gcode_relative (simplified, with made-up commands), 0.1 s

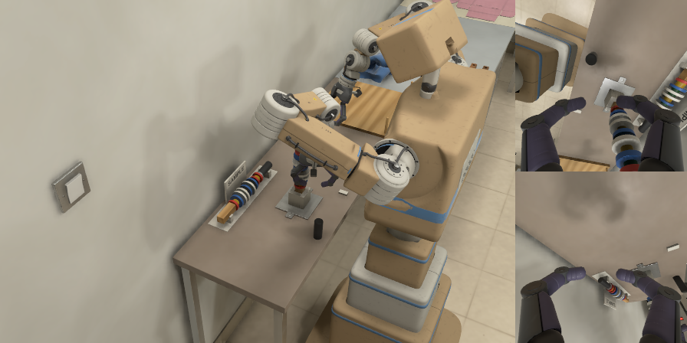R 396 -270 141, 24 35 -91, -82 57 0, 41, tips 0 -29 130, 0 28 130. L 276 106 174, 3 -5 -100, 92 39 1, 41, tips 0 29 130, 0 -29 130. Base. Camera -217 1265 1275, 39 -66 -64, -87 -49 -2

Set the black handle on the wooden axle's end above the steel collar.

T1 G91 G1 X-0.1 Y-0.1 Z0.3 A0.0 B0.0 C0.0 S40.9
T2 G91 G1 X-10.0 Y7.9 Z-20.7 A0.9 B0.2 C-3.8 S40.9
